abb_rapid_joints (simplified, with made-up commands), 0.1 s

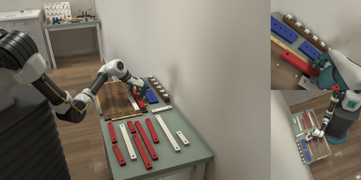R joints 20 6 87 -23 -80 47, 523 -351 39, 1 -2 -100, 65 -76 2, 17, tips 15 30 124, 24 63 125, 7 63 125, -10 43 56, -22 42 51. Torso joints 399. Base. Camera -422 -792 663, 79 38 -49, 41 -91 -4
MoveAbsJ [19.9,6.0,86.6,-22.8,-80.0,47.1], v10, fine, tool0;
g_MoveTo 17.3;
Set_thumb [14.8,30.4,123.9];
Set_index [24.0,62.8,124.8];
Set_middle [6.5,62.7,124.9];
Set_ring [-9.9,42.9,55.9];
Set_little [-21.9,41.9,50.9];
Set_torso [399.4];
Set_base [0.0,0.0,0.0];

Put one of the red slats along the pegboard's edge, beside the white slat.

MoveAbsJ [19.8,5.9,86.6,-22.9,-79.9,47.1], v20, fine, tool0;
g_MoveTo 21.1;
Set_thumb [14.8,27.4,123.9];
Set_index [24.0,65.8,124.8];
Set_middle [6.5,65.7,124.9];
Set_ring [-9.9,41.5,55.9];
Set_little [-21.6,41.9,50.7];
Set_base [-0.1,0.2,0.0];
